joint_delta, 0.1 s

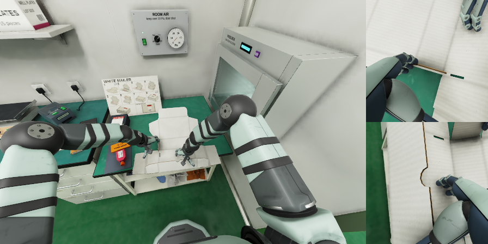R joints 112 -1 20 99 9 0 -33, 466 -83 812, -26 -21 -94, 75 57 -33, 81, tips 12 -31 89, 18 110 89, 3 118 86, -11 111 87. L joints 110 18 37 92 23 0 -48, 543 103 865, -14 9 -99, -82 54 17, 81, tips 13 31 89, 18 -110 89, 3 -112 90, -10 -111 88. Torso joints 757. Base. Camera 132 -12 1492, 69 -12 -71, -17 -99 0

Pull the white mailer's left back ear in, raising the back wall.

R486492497485509476503500t501500500i500501500m500486509r500500500 L503499529557553568587500t501500500i500499500m501502501r500500500 T499 B500500500
